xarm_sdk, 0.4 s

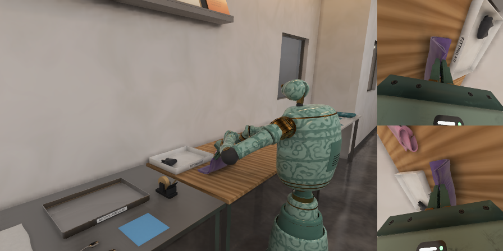R 498 45 133, 58 1 -82, -81 -1 -58, 4. L 495 258 131, 58 0 -82, 82 0 58, 4. Base. Camera -495 1449 706, 71 -67 -22, -69 -73 -1
right.set_servo_cartesian([497.7, 45.4, 133.1, -144.6, 0.3, -89.0])
right.set_gripper_position(29)
left.set_servo_cartesian([495.4, 258.4, 130.5, 144.8, -0.1, 90.1])
left.set_gripper_position(30)
base.move(0.0, 0.0, 0.0)

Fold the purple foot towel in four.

right.set_servo_cartesian([464.6, 45.2, 104.5, -141.2, -0.2, -89.1])
right.set_gripper_position(11)
left.set_servo_cartesian([462.3, 258.4, 101.6, 141.7, -0.1, 90.3])
left.set_gripper_position(7)
base.move(0.0, -0.1, 0.0)
